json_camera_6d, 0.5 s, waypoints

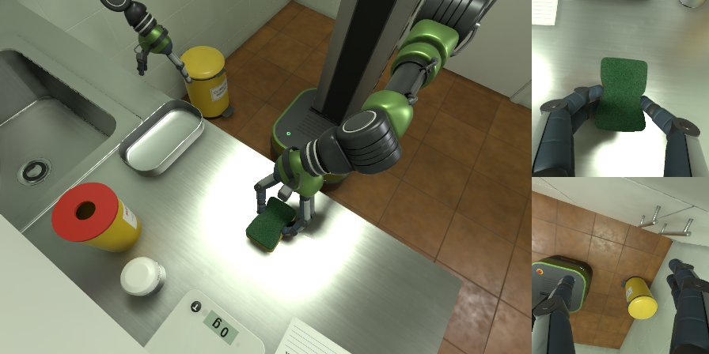R -313 -321 864, -8 47 88, -97 -23 4, 126, tips 0 -75 146, 12 74 147, -12 74 147. L 20 80 552, -33 76 56, -82 -53 23, 47, tips 0 33 146, 12 -31 147, -12 -31 147. Camera 1467, 3 -44 -90
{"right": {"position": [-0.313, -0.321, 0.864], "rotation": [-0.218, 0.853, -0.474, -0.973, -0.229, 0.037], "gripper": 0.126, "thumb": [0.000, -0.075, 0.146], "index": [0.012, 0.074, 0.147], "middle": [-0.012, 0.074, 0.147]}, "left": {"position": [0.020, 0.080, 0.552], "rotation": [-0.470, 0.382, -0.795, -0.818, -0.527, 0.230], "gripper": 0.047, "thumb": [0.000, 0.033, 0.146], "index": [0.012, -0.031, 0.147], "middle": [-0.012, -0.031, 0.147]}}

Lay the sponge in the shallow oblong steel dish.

{"right": {"position": [-0.313, -0.321, 0.864], "rotation": [-0.218, 0.853, -0.474, -0.973, -0.229, 0.036], "gripper": 0.126, "thumb": [0.000, -0.075, 0.146], "index": [0.012, 0.074, 0.147], "middle": [-0.012, 0.074, 0.147]}, "left": {"position": [-0.020, 0.016, 0.510], "rotation": [-0.475, 0.377, -0.795, -0.813, -0.534, 0.232], "gripper": 0.031, "thumb": [0.000, 0.028, 0.145], "index": [0.012, -0.028, 0.146], "middle": [-0.012, -0.026, 0.146]}}
